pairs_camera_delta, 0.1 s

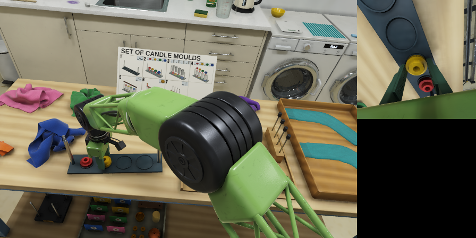R -272 156 892, -8 73 68, -10 68 -73, 47. Base. Camera 760, 8 -73 -68

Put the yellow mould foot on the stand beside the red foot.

position x=+0 y=+1 z=+1 rotation rx=-0.1 ry=+0.0 rz=+0.0 grip=+13 | base forward=+0 left=+0 turn_left=+0.0
